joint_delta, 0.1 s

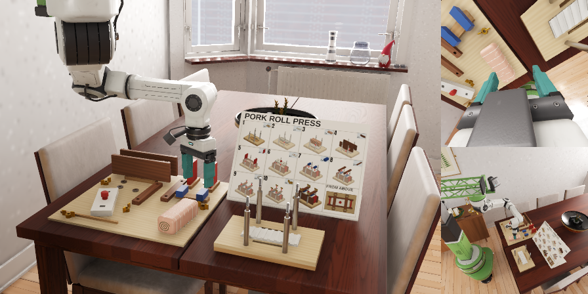R joints -55 67 107 122 -61 -89 -61, 631 -66 164, 0 0 -100, -18 -98 0, 76. Torso joints 519. Base. Camera -343 -820 694, 77 54 -33, 58 -82 2

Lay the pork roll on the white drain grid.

R407485544502535519445500
